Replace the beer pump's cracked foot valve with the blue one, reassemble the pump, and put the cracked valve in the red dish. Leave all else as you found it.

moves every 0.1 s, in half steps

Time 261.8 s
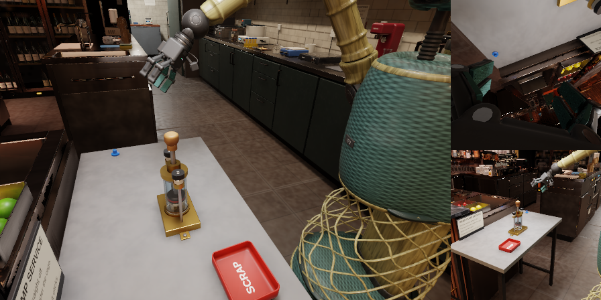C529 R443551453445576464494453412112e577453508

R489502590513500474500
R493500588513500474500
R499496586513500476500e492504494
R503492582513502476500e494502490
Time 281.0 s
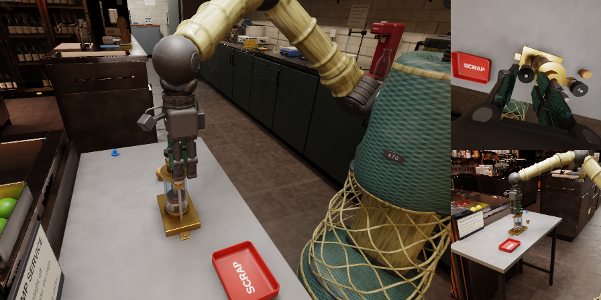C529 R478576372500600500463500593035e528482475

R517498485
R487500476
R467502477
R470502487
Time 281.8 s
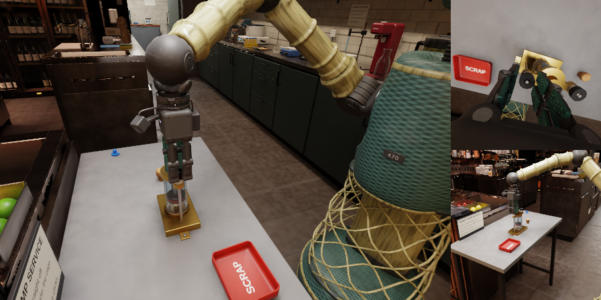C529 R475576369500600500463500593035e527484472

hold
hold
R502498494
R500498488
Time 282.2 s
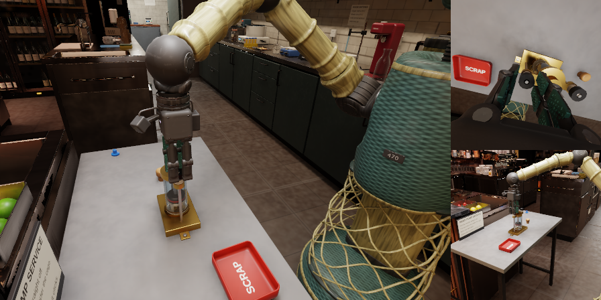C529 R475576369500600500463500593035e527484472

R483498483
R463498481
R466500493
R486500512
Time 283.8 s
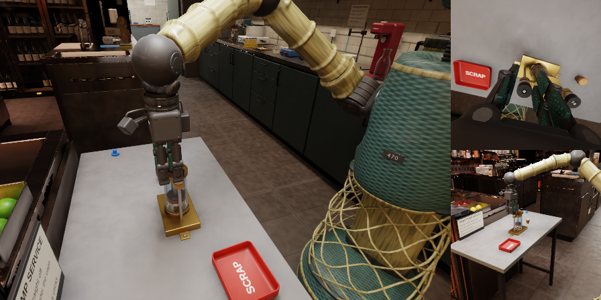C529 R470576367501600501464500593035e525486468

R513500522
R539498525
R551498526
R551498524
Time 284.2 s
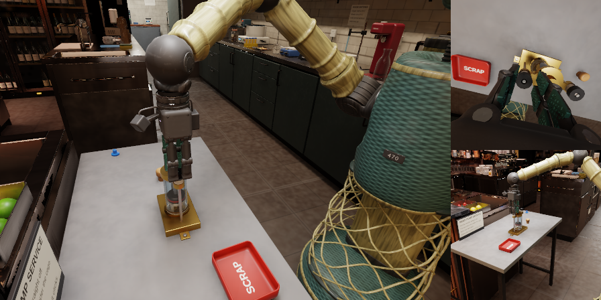C529 R476576371500600499464500593036e527483474

R536498505
R517500485
R487500474
R461500475
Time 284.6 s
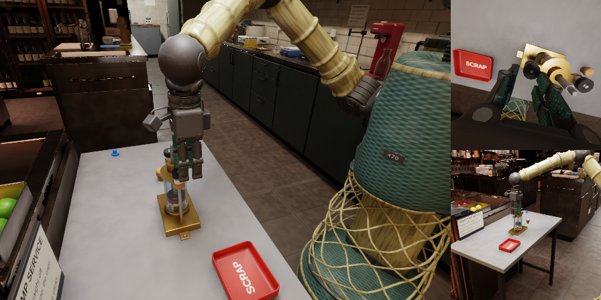C529 R479576370500600501464499593036e529482473

R449500472
R451502474
R466502493
R486500510
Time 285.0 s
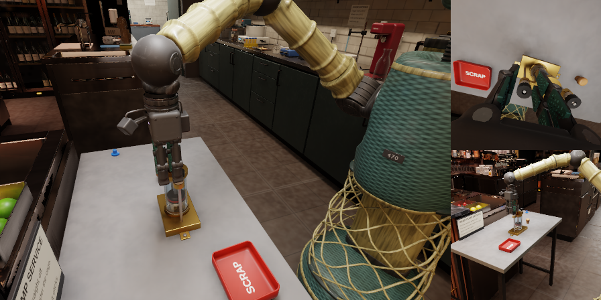C529 R470576367501600501464499593035e526486468

R515498524
R539496527e507482540
R551498526
R547500520
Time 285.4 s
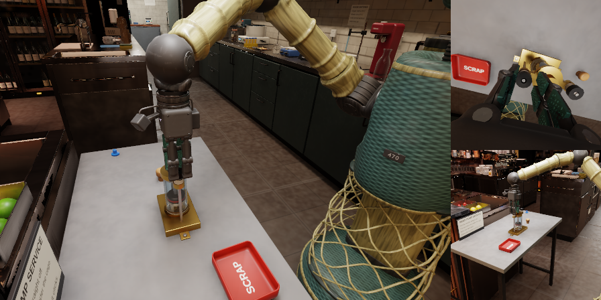C529 R476576371500600500463500593036e527483475

R534502503
R517500483
R487500474
R463500475
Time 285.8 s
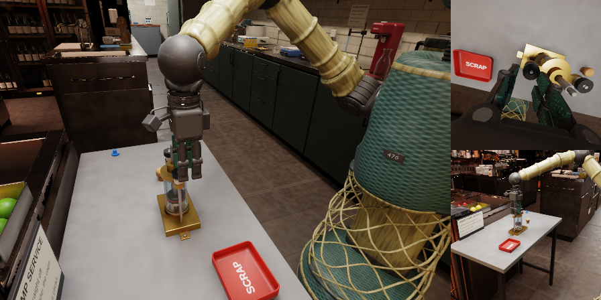C529 R479576370500600500464500593035e528482473

R453500476
R453500474
R468500487
R492500502
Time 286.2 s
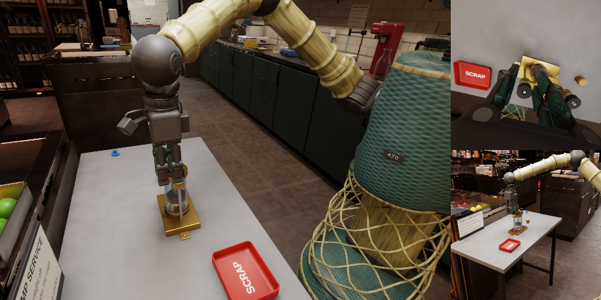C529 R470576367501600501464500593035e525486468

R520500513
R537500517498500500465
R530498515500496500500
R510498506500492500500
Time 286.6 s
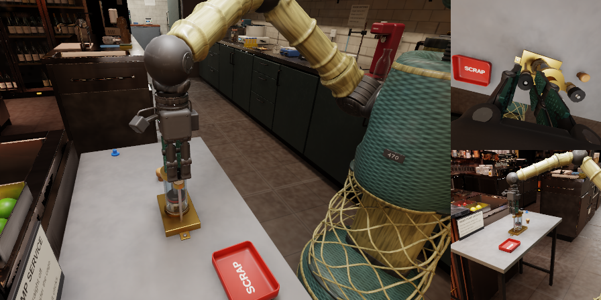C529 R474576369500600500462500593027e527484472

R504498498500488500500
R504498500500486500500
R504494500500484498500
R502492500500484498500
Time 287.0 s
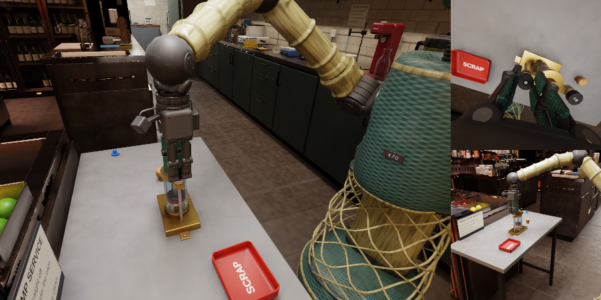C529 R475576369500600500455500589027e526484473

hold
R502492500
hold
hold
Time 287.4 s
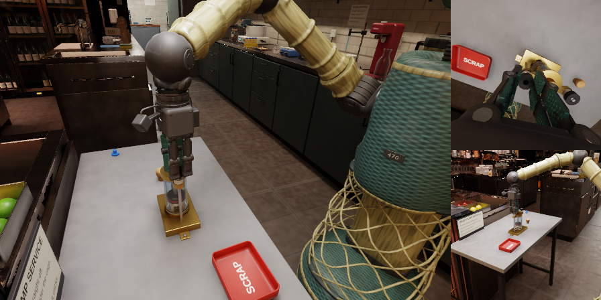C529 R475575369500600499451501587026e526485474

hold
hold
R502478500500504500500
R498460496500512500500
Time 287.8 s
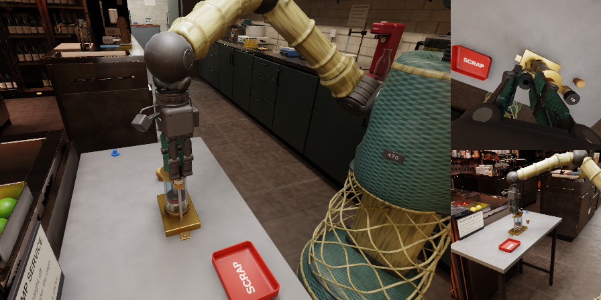C529 R475574369500600500452501588026e526484474

R483456481500522500500
R463470465502532500500
R442490446502538500500e494524426
R430508434500540502500e489542412
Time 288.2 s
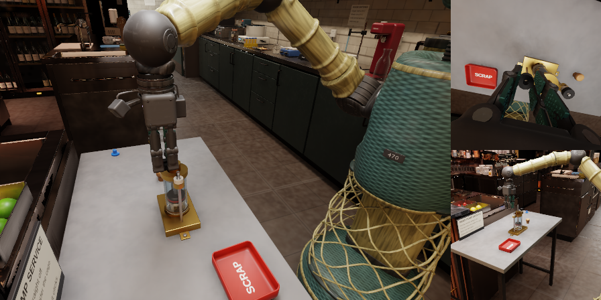C529 R467567362501600500472500596026e527485463

R430530434500540502500
R438550440500540502500
R457576459498538502500
R477596479498538504500
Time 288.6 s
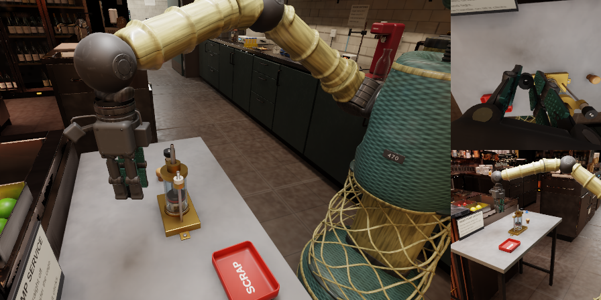C529 R454577350501600500501500600026e524497446

R492604494500540502500
R500604498500540502500
R502608500500538502500
R500602502498536502500
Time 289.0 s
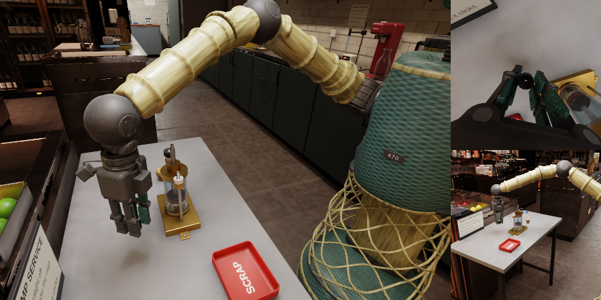C529 R453600349500600500530500595026e522504440

R500586502498526500500
R500564500500516500500e488528492
R502542500500508500500
R502524500
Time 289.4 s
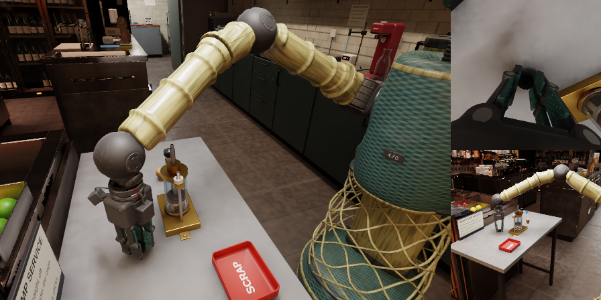C529 R453615349500600500544500590026e520510438

R502510500
R502504500500500500510
hold
hold
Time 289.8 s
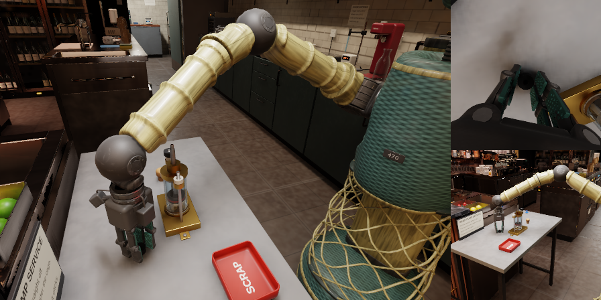C529 R453617350500600500544500590036e519510438

R500500500
hold
hold
hold
R500476500500504500500
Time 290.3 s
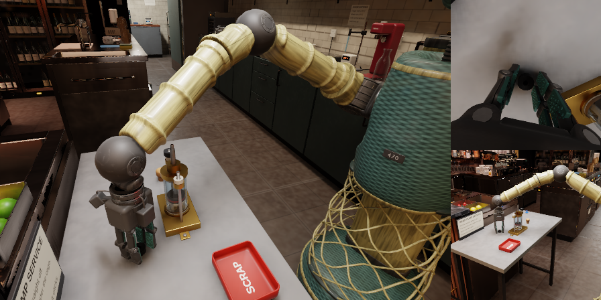C529 R453617349500600500544500590036e519510438

R500450500500508500500
R502418500500514500500
R502400500500518500500
R500390500500522500500
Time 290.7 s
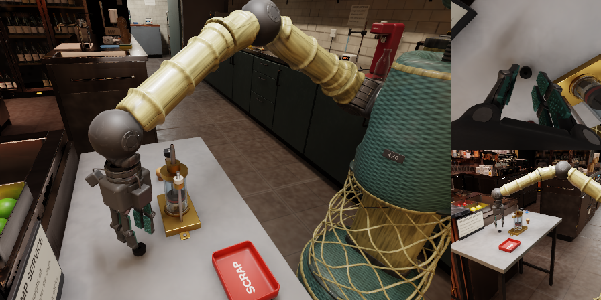C529 R453601350500600499552500585036e523503439

R500392500502522500500
R502392500502522500500
R504392504500524500500
R505394522500524500500
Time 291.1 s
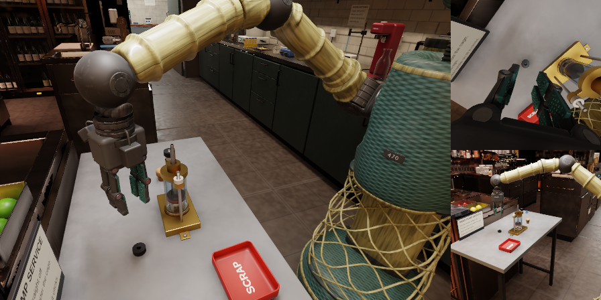C529 R453578350500600500566500575036e529493440

R511402542500522500500e523448541
R516424565500522500500
R523444585500524500503
R527468599500524500500
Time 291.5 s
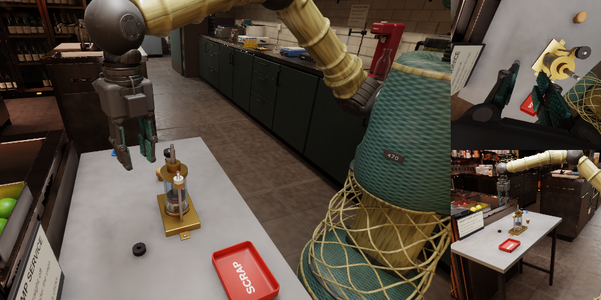C529 R457561363500600499578501562037e534480453

R529486605500522498500
R527498605502522498500
R525504603502524498500
R523516587502524498500
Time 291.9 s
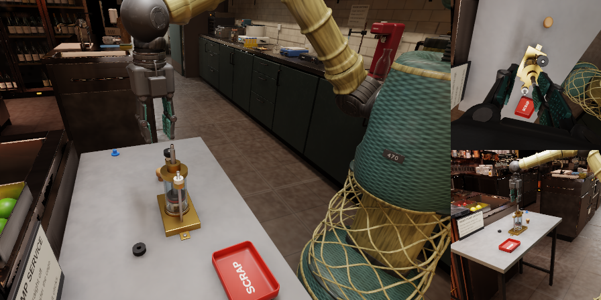C529 R463560385500600500588500548039e541469471

R518532565500522500500
R509554534500522500500
R504564510502520500500
R502562500502516498500
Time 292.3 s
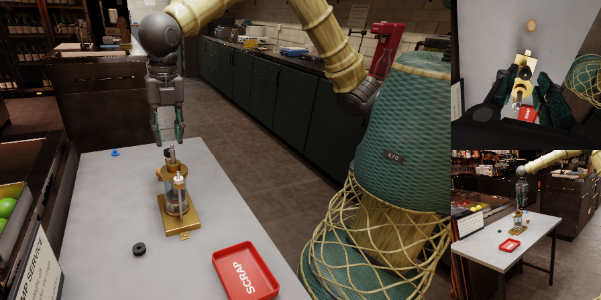C529 R465570394500600500594500533039e542467476

R502546498500510500500
R500524500500504500500
hold
R500500498
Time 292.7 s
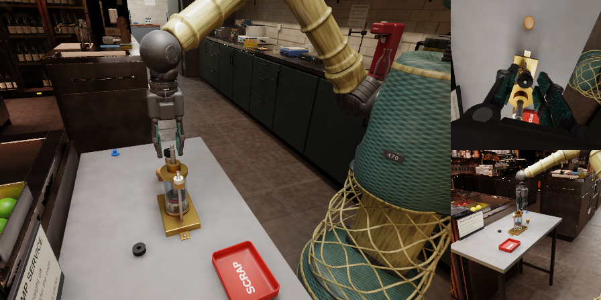C529 R465576394500600500596500528039e541469474

hold
R502500500500500500461
R500498498500496500500
R500498498500486502500
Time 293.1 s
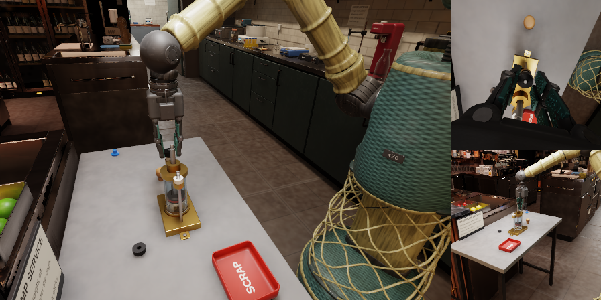C529 R465576394500600500596500530025e541469474

R502498498500450500500
R502498498500414500500
R502498498500398500500e458538555
R502498498500394498500
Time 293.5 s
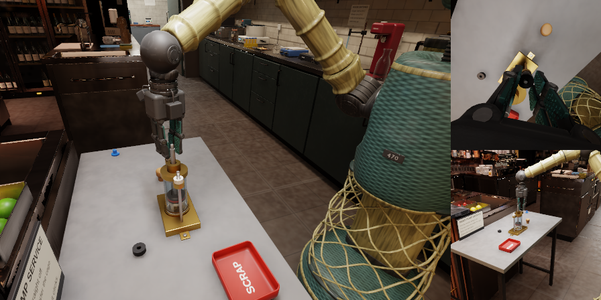C529 R465576394499600501567500574025e535474481

R502498498500392498500
R502500496500392498500
R502500496500394498500
R502500496500400498510
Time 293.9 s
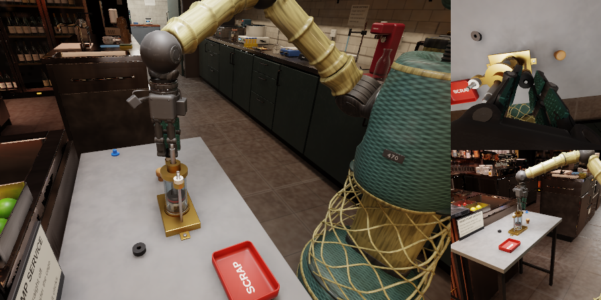C529 R465576394499600501504499600025e528482490

R502500496500432498509
R502500496498470498500
R504498494
R502498488500498500500
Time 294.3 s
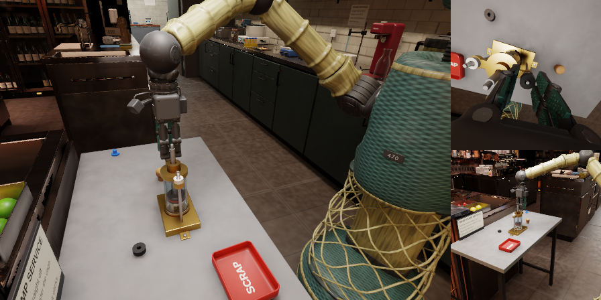C529 R465576394500600500464500593034e525486493

R483500481
R465500479
R466500491
R484498507
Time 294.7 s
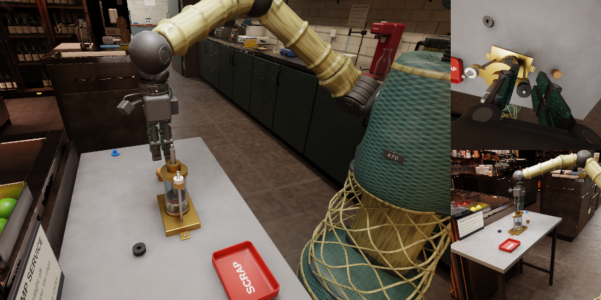C529 R460576392500600501463499593034e523488489

R515498520
R539498525e511488540
R551498524e513486542
R551498522
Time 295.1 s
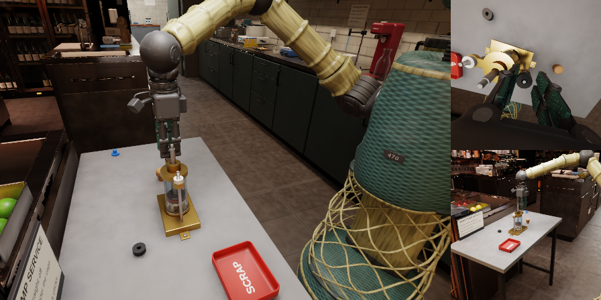C529 R465576395500600500463500593034e525486496

R538498503
R517498483
R487500472
R463500473
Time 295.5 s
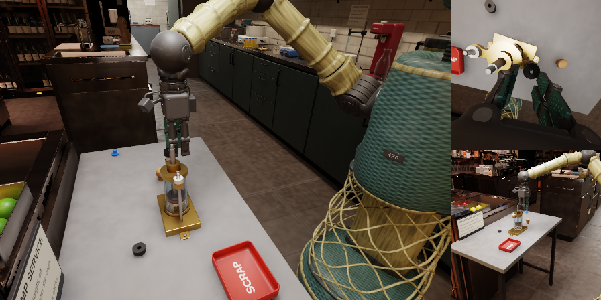C529 R469576395500600501464499593035e526484495

R451500470
R451500470
R466500489
R486500508
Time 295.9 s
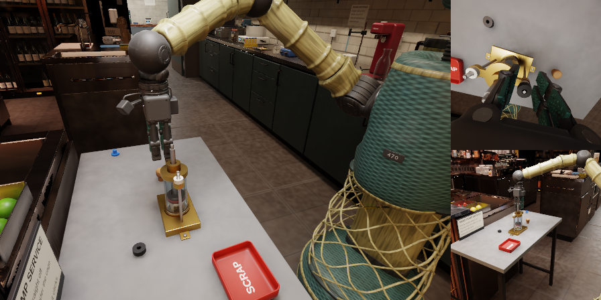C529 R460576392500600501463499593034e523488489

R515500520
R539500525
R551498524
R549498522
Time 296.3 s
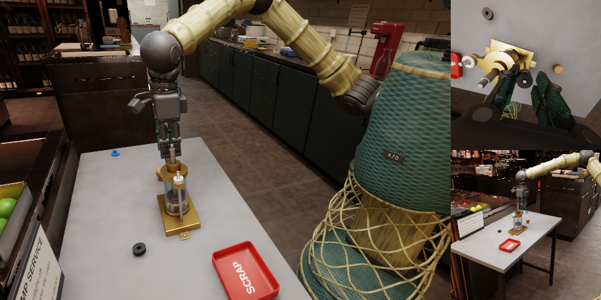C529 R466576396500600500463500593034e526485495

R534498501e508494514
R515500482
R487500474
R467500475
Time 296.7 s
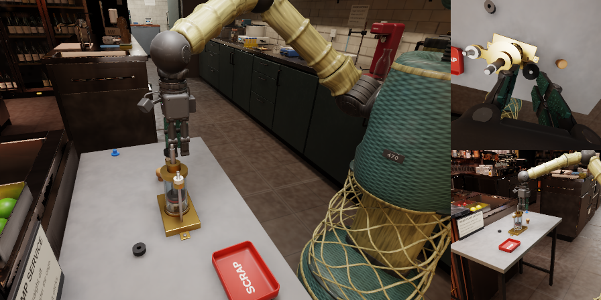C529 R469576395500600501464499593035e526484495

R470500485
R486500496
hold
hold
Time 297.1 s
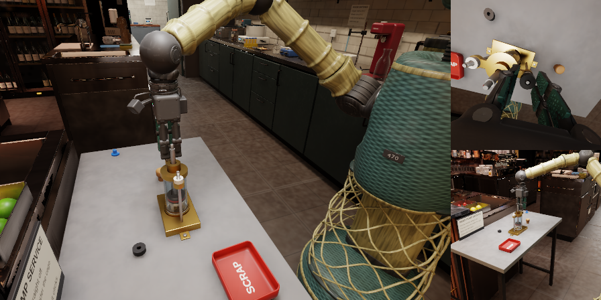C529 R465576394500600500463500593034e525486493

R500500502
hold
hold
R500498500
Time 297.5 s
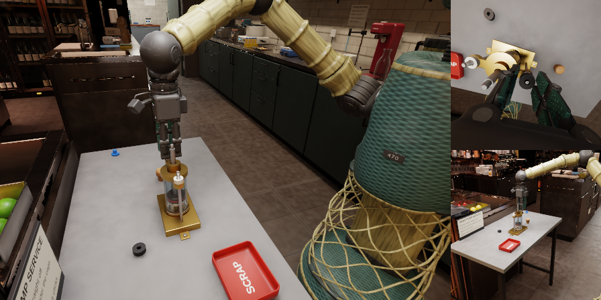C529 R465576394500600500463500593034e525486493

hold
R500498500
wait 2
R502498496
R500498490
R482498485
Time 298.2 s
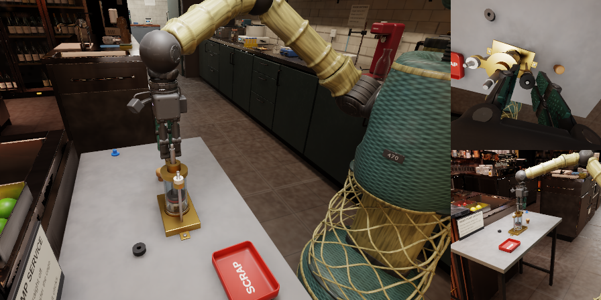C529 R465576394500600500463500593035e525486493

R465498483
R466498495
R484500513
R515500524
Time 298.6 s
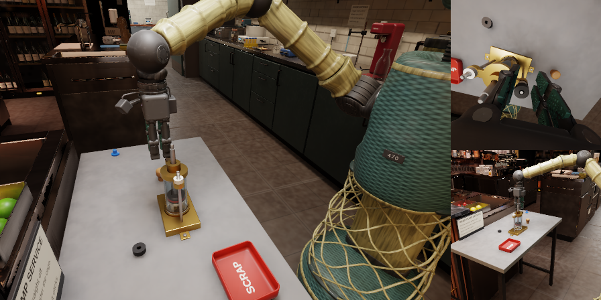C529 R459576393500600500463500593035e523488490

R539498525
R551498528
R551498526
R536498507e508492514
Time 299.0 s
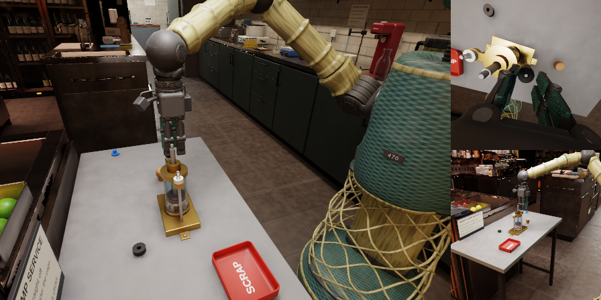C529 R469576397500600499463501593035e527484497

R516500489
R487500476
R463500475
R451498474
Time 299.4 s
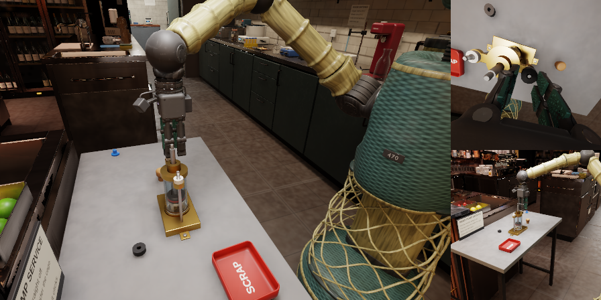C529 R467576395500600500464500593034e525485494

R451500474
R466500493
R486500514
R515500524
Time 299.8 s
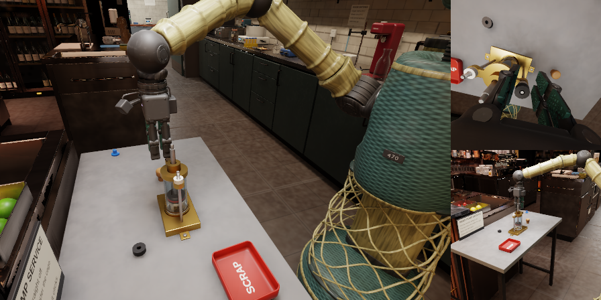C529 R459576393500600500463500593034e523488490

R539498525
R551498528
R551498526
R536498507e507492516
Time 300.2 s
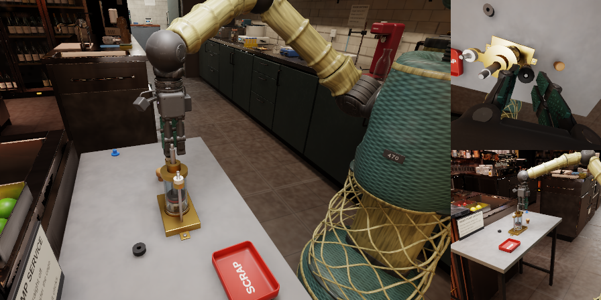C529 R469576397500600499463501593035e527484497

R516498489
R487500476
R463500475
R451500474
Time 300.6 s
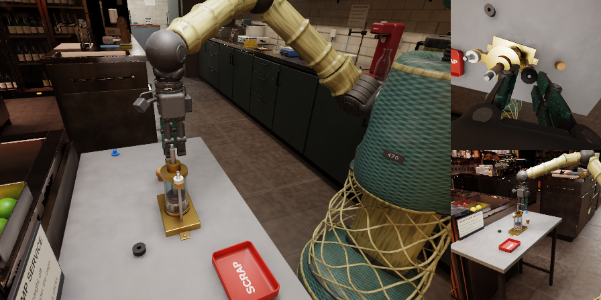C529 R467576395500600500464500593034e525485494

R451500476
R466500493
R486500514
R515500524
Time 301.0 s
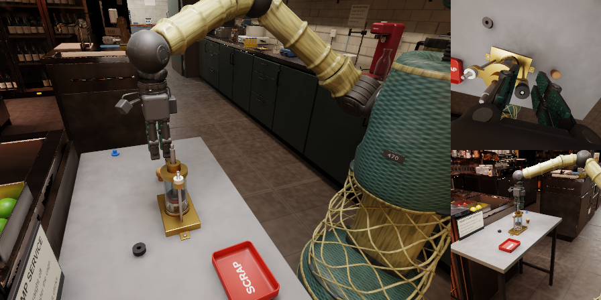C529 R459576393500600500463500593034e523488490

R539498527
R551498528
R549498524
R534500505
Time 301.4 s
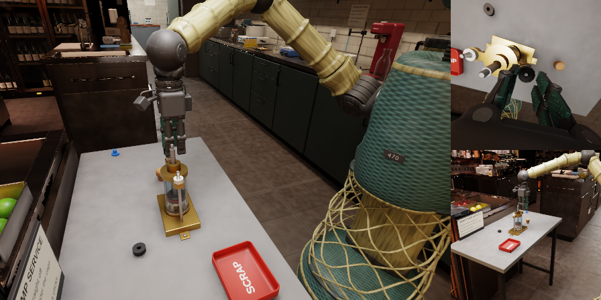C529 R469576397500600499463500593035e526484498

R514502486e498500490
R487502476
R463500475
R453498476
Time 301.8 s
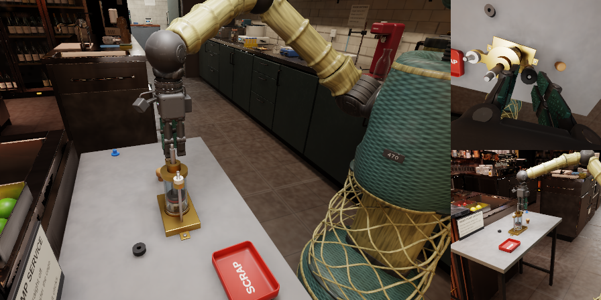C529 R466576394500600500464500593034e525485494

R453500478
R468500489
R490500502
R520498515
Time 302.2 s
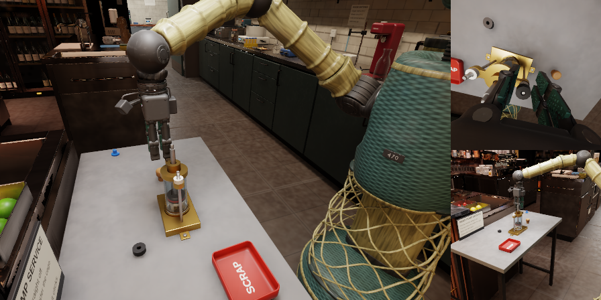C529 R459576392500600500463500593034e523488489

R537498519500500500466
R530498515500496500500
R512500504500492500500
R500500500500490500500
